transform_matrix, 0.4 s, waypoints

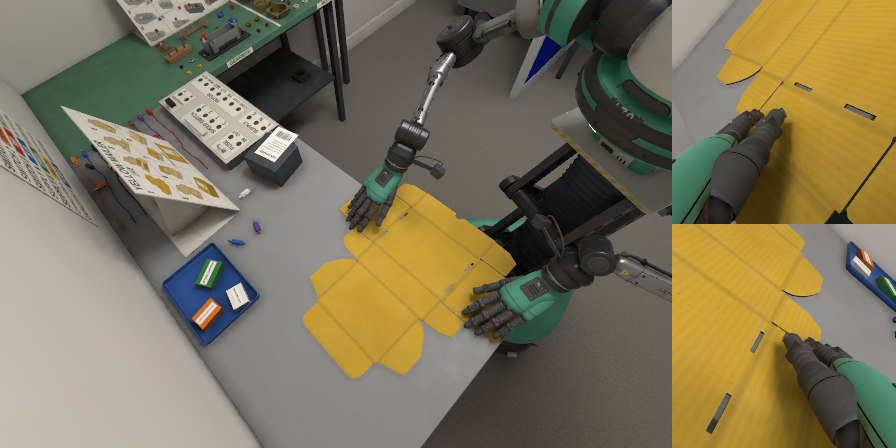R 481 -180 792, -4 -1 -100, 96 29 -4, 30, tips 55 104 75, 28 144 97, 5 154 100, -18 145 97, -39 120 89. L 347 161 788, -3 1 -100, -100 -2 3, 32, tips 56 -104 75, 30 -145 94, 4 -156 99, -18 -145 97, -39 -121 88. Base. Camera 697 237 1559, -9 -49 -87, -92 37 -12
right matrix: -0.289 0.956 -0.041 0.481 0.957 0.289 -0.015 -0.180 -0.002 -0.043 -0.999 0.792; gripper: 0.030; thumb: 0.055 0.104 0.075; index: 0.028 0.144 0.097; middle: 0.005 0.154 0.100; ring: -0.018 0.145 0.097; little: -0.039 0.120 0.089
left matrix: 0.016 -0.999 -0.032 0.347 -1.000 -0.016 0.006 0.161 -0.007 0.032 -0.999 0.788; gripper: 0.032; thumb: 0.056 -0.104 0.075; index: 0.030 -0.145 0.094; middle: 0.004 -0.156 0.099; ring: -0.018 -0.145 0.097; little: -0.039 -0.121 0.088
base: 0.000 0.000 0.000

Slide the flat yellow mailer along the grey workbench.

right matrix: -0.292 0.954 -0.066 0.480 0.956 0.291 -0.020 -0.180 0.000 -0.069 -0.998 0.788; gripper: 0.028; index: 0.027 0.146 0.094; middle: 0.007 0.148 0.108; ring: -0.018 0.144 0.098; little: -0.039 0.123 0.085
left matrix: 0.013 -0.998 -0.065 0.345 -1.000 -0.013 0.006 0.161 -0.007 0.064 -0.998 0.784; gripper: 0.017; thumb: 0.056 -0.103 0.075; index: 0.027 -0.144 0.095; middle: 0.006 -0.144 0.111; little: -0.040 -0.123 0.085
